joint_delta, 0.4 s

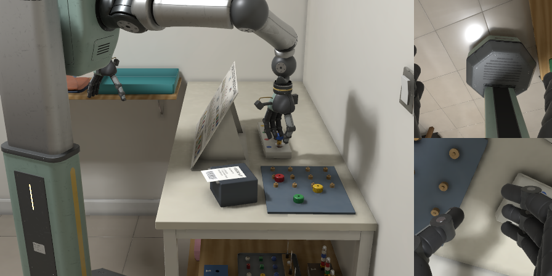R joints 51 96 -75 99 -66 0 40, 330 -602 106, 0 0 -100, 59 81 0, 40, tips 0 -30 145, 23 27 146, 0 28 147, -23 27 146. L joints 95 36 -116 113 -67 -5 -105, 453 170 112, 0 0 -100, 0 -100 0, 126, tips 0 76 145, 23 -74 147, 0 -74 147, -23 -74 147. Torso joints 805. Base. Camera -1171 -1075 721, 83 41 -37, 44 -90 -1

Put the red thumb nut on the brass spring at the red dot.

R533541422520546502090499t500499500i500499499m500500500r500500500 L497499498497502497498500 T503 B500500500
